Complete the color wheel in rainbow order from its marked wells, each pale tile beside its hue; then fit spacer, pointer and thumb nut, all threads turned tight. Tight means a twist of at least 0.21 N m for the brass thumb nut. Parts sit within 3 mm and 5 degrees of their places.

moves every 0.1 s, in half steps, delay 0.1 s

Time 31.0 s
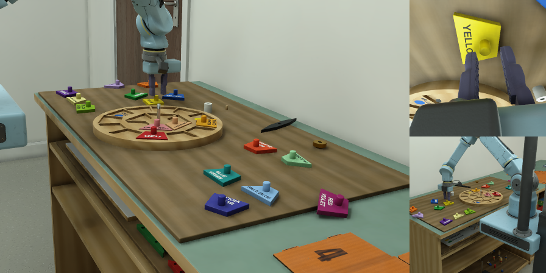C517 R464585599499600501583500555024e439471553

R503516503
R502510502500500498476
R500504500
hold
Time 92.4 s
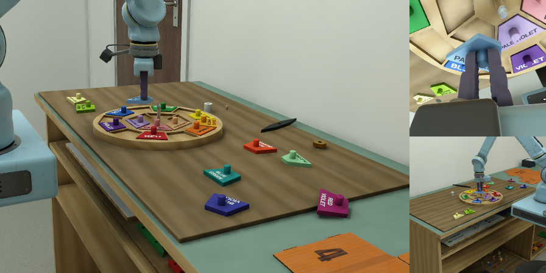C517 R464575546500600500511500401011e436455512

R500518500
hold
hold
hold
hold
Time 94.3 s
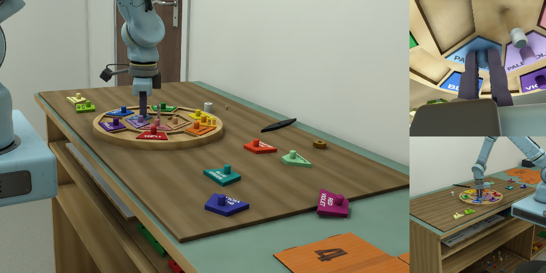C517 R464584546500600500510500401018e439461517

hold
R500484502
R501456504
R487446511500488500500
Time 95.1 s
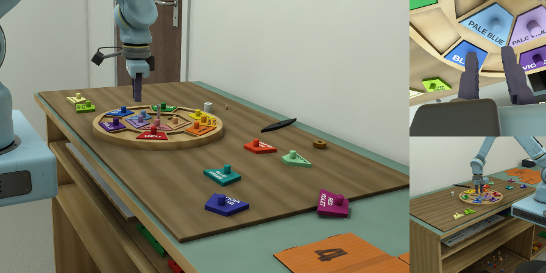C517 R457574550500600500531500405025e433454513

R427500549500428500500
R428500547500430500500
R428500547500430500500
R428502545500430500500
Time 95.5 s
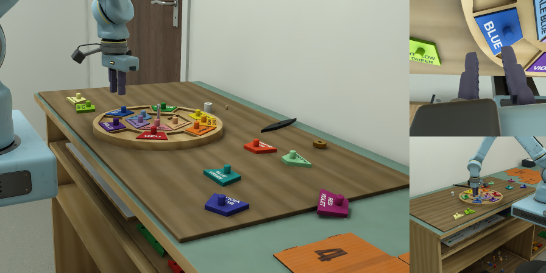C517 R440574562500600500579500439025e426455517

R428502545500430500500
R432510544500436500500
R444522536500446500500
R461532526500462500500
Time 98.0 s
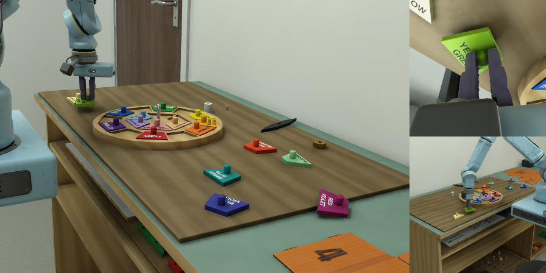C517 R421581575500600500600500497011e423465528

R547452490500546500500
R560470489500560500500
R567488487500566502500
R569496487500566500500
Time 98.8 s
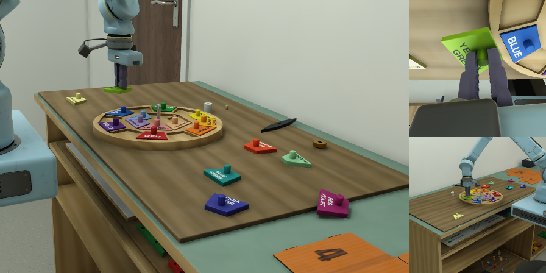C517 R447572570499600500560500420011e428459520

R565500486500564498500
R567500487500566498500
R569500487500568500500
R567500487500566500500
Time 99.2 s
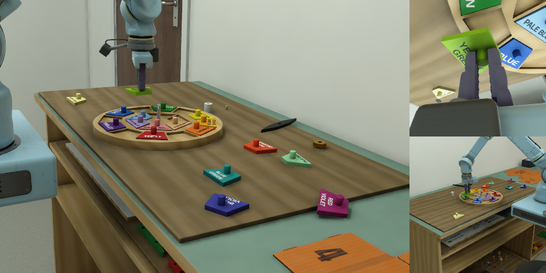C517 R461572568500600500514500401011e431460521

R567500487500566500500
R567500487500566500500
R567502487500566500500
R564502488500564500500
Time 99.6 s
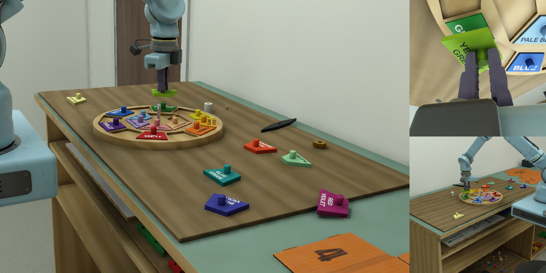C517 R478572565500600500459500409011e436465523

R558508489500558500500
R549514491500548500500
R530520495500530498500
R515522497500516498500
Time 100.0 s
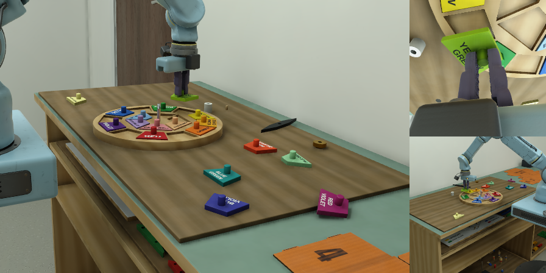C517 R488575563500600500430500429011e439470526

R504516499
hold
hold
hold
R498512502
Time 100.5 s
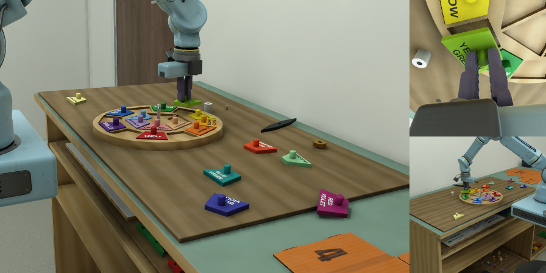C517 R489577563500600500428500431011e440471526

R498522502500498502500
R498524500
R500518500
R500518500
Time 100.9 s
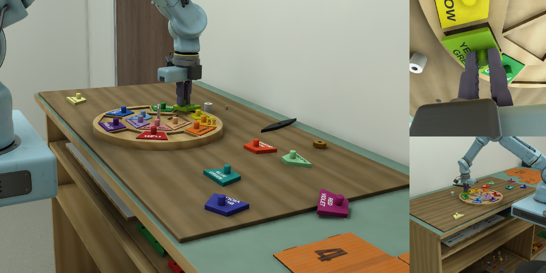C517 R489581563499600500428499430011e441473527

R502518500
R500510500
hold
hold
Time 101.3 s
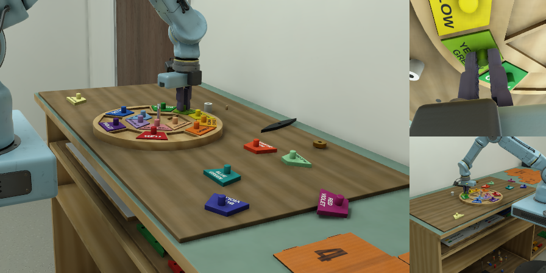C517 R489584563499600500428499430011e442475528

R500502500500500500514
hold
hold
hold
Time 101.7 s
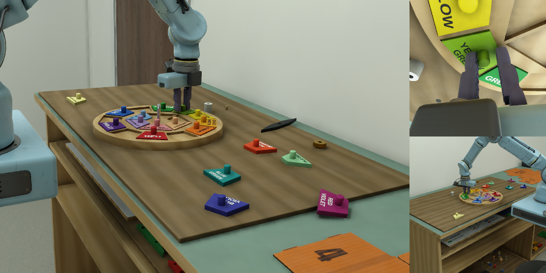C517 R489584563499600500428499430025e442475528

R500484500
R502456502
R512446491500492500500
R526456467500476500500
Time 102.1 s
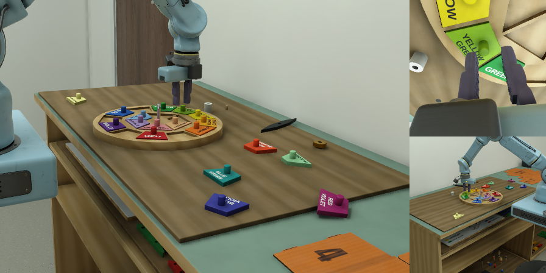C517 R489577562500600500430499429025e441471526

R540476442500460500500
R550488427500448500500
R555496420500442500500
R557498421500440500500
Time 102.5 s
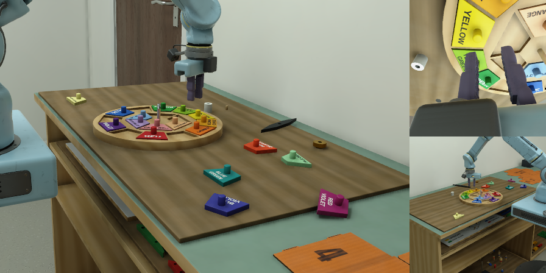C517 R500573548500600500459500409025e450466515

R556500416500440500500
R556500418500442500500
R555500420500440500500
R555500420500440500500
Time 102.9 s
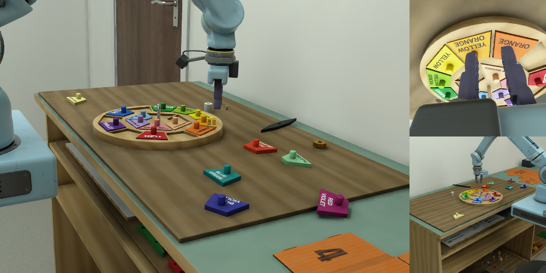C517 R512573531500600500504500400025e462464501

R556502418500442500500
R555504420498442500500
R551512430498448500500
R542526442500458500500
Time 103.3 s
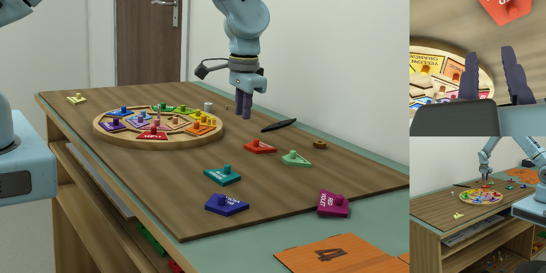C517 R523574516500600500541500409025e470465490

R525534461500472500500
R512532482500486500500
R503522497
hold
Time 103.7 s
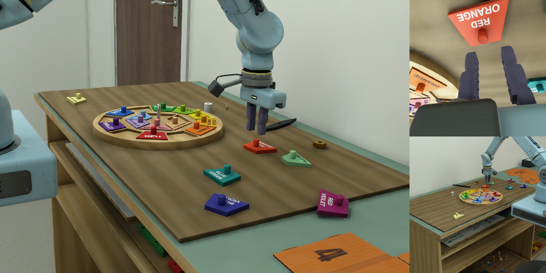C517 R528581509499600500556500417025e477470484

R500502500500500500500
hold
hold
R505514505
R512528509
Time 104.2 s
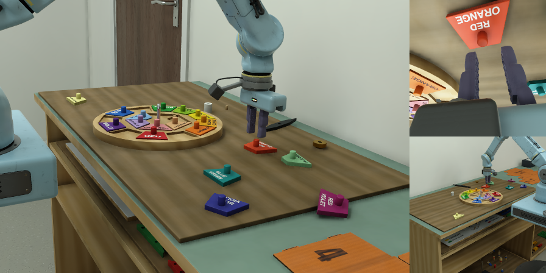C517 R528581509499600500556500417025e478471484

R511532507
R504524501500500500496
R500514498
R500510498500500500477
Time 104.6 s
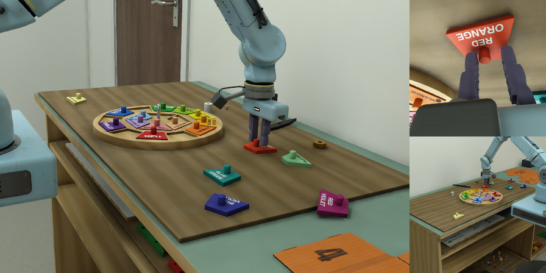C517 R530587510499600500556500417021e480475486

R500504498
hold
hold
R500498500
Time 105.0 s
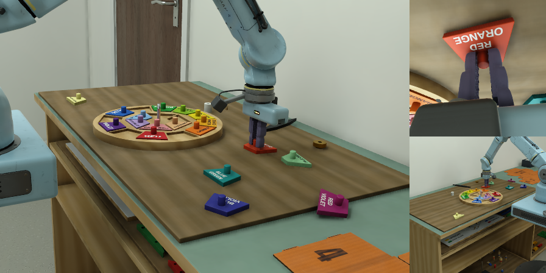C517 R530588509499600500556500417011e481476485

R500480500
R498458500500502500500
R487440501500514498500
R474436504500530500500
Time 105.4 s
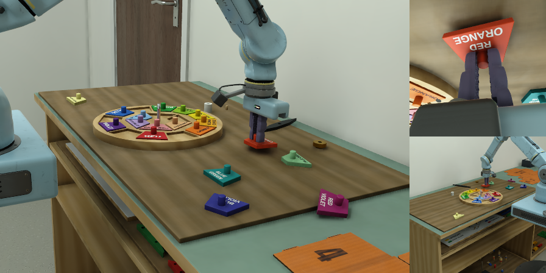C517 R530583509499600500556500417011e479473485

R457450509500550500500
R444470510500564500500
R440486511500568500500
R442494511500568502500
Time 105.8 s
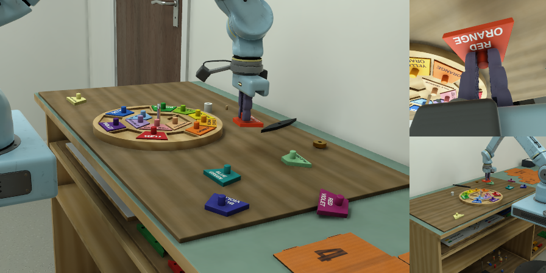C517 R519573511500600500518500402011e466461489

R442500511500568502500
R442500511500570500500
R440500509500570500500
R440500509500570500500
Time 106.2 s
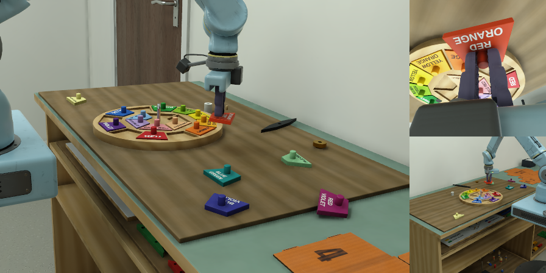C517 R507572513500600500466500406011e457457496

R440502509500568500500
R442504511500566500500
R449508509500560500500
R459514507500550500500
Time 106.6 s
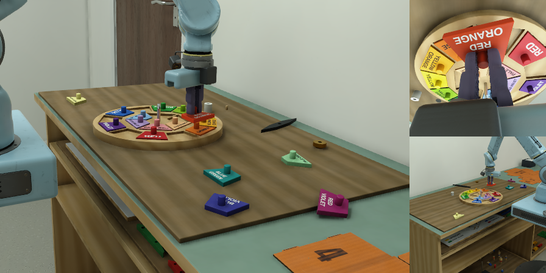C517 R494573515500600500425500434011e448455503

R474520504500534502500
R485524503500516502500
R494516501500506500500
hold
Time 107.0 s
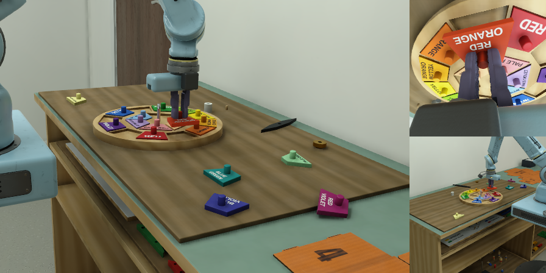C517 R489577516499600500413499452011e447456506

hold
hold
R502514500502500500500
R502526498
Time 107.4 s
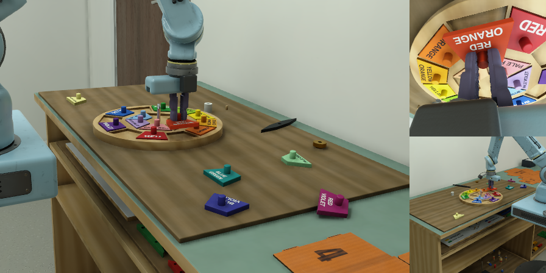C517 R489577516500600500412500452011e447456506

R502526498
R500520498
R500518500
R500516500
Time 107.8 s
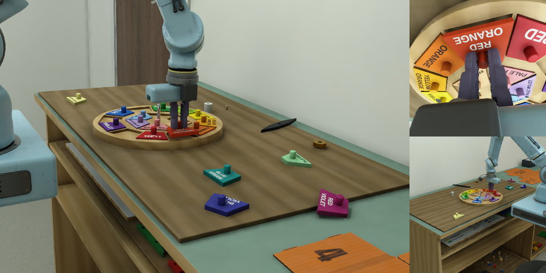C517 R489583516500600501412500452011e452460507

R500510500
hold
hold
R500502500500502500514
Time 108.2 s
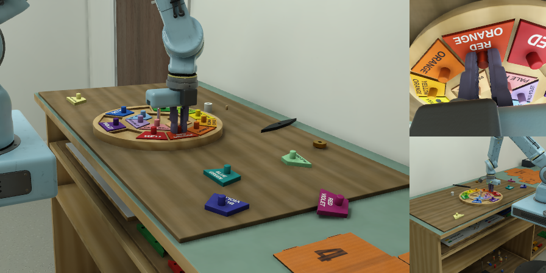C517 R489584516499600501412500452011e452461507

hold
R500500500500500500500
hold
R502484500
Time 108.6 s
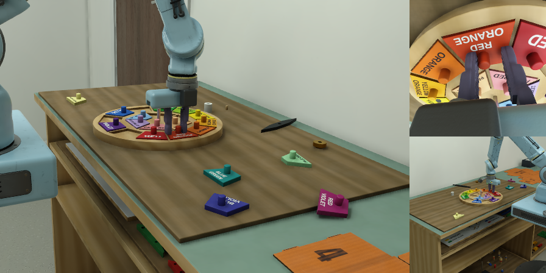C517 R489584516499600500412500453025e452461507

R504458501
R509446488500488500500
R516456465500466500500
R528476441500448500500
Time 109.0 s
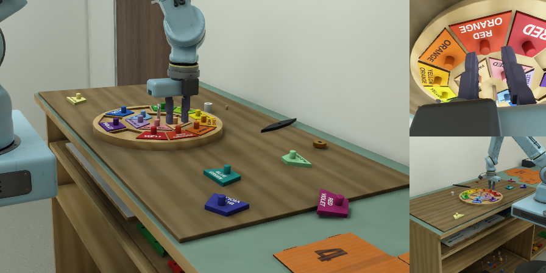C517 R490576514499600501415500447025e449455502

R533488428500436500500
R534496422500430500500
R535500420500428500500
R535500420498428500500
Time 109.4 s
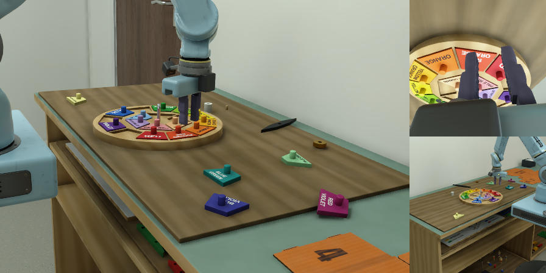C517 R497574500499600501445500417025e455453490

R534500422498428498500
R534500422500428500500
R535502420500428500500
R532510425500434500500
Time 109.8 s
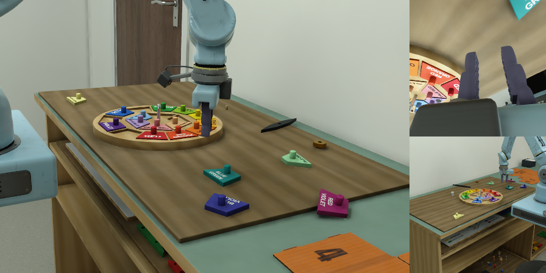C517 R505574483499600500496500400025e463452474

R526522438500444500500
R520530457500460500500
R510532476500478500500
R502524492
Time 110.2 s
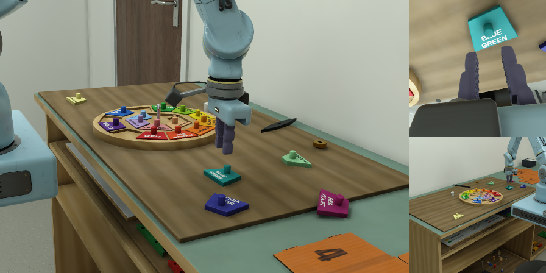C517 R511578470499600500537501407025e470456462

R500512500
hold
hold
R507512504
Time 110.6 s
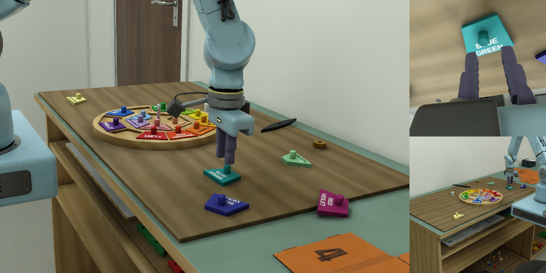C517 R511581469499600500540501408025e472458461

R513524507
R511528505500498500500
R502522500500498500496
R500516498
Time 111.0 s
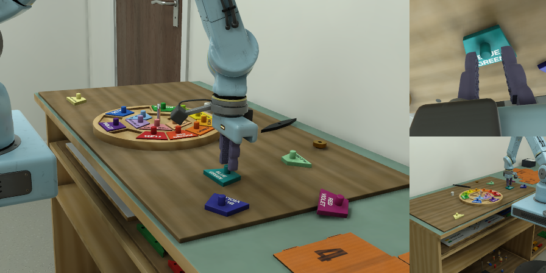C517 R513586469499600500541501409025e476462462

R500510498500500500478
R500504498
hold
hold
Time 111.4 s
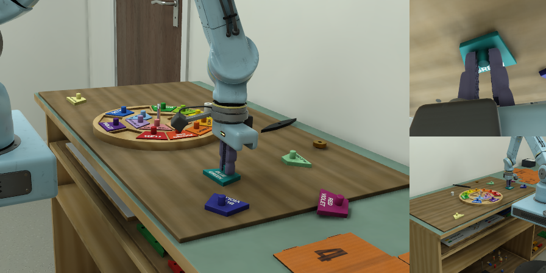C517 R513587469499600500541501409012e477463462

R500498500
R500480500
R500456502500502500500
R494434509500506500500
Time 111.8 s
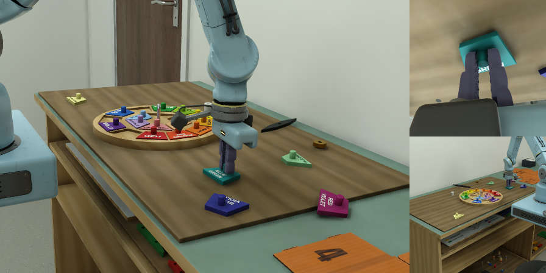C517 R513585469499600500541501409011e474460461

R489424522500510500500
R474436551500524500500
R460456577500538500500
R452478594500546500500
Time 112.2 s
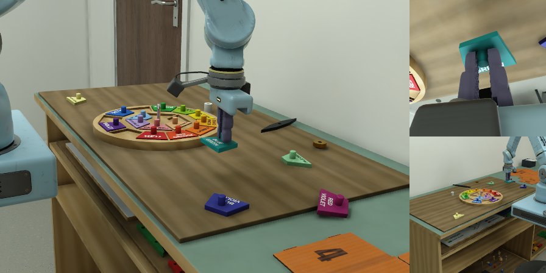C517 R510571475500600501531501405011e465452465

R447492597500548500500
R449500599500548500500
R449502599500548500500
R448500601500550500500
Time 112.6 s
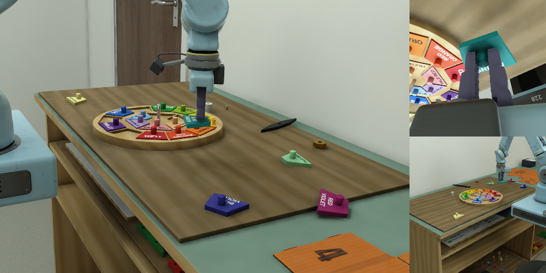C517 R498569495500600500497500400011e456449481

R449500599500548502500
R449500599500548502500
R449500599500550500500e455508561
R447500599502548498500e452510559
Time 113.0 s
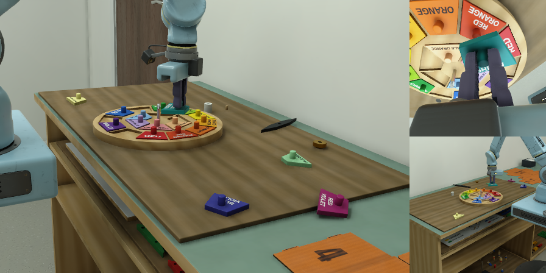C517 R487569517499600500461499408011e446450497

R449500599502548500500e447514562
R449500599500550500500e444518563
R449500599500550500500
R449500599500548500500
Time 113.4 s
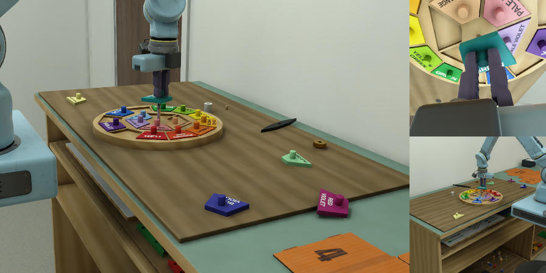C517 R474569541500600500426500432011e431454514

R451506596500546500500
R457520580502540500500
R468534558502530500500
R484538533500516500500
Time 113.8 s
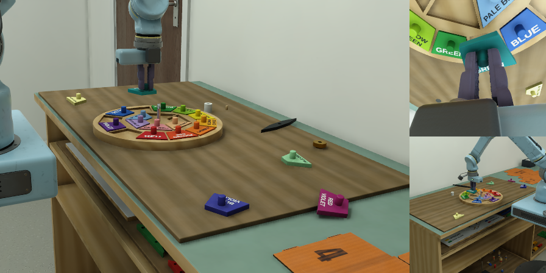C517 R463571560499600500409499459011e421461525

R495532513500506500500
R500518502
hold
hold
